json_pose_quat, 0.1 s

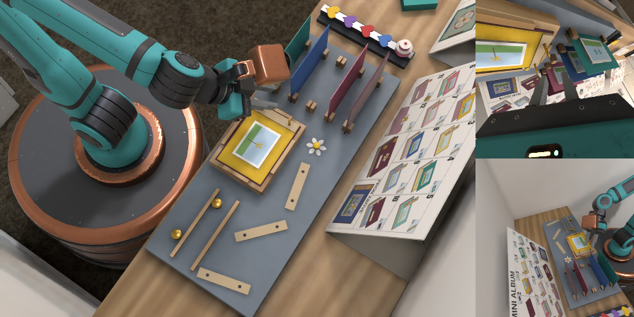R 504 -32 125, 71 29 -64, -24 96 17, 28. Base. Camera 584 -568 1140, -11 36 -93, 98 17 -5
{"arm": {"position": [0.504, -0.032, 0.125], "rotation": [0.402, -0.075, 0.903, 0.129], "gripper": 0.028}, "base": [0.000, 0.000, 0.000]}

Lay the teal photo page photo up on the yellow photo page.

{"arm": {"position": [0.499, -0.028, 0.132], "rotation": [0.434, -0.158, 0.869, 0.176]}}
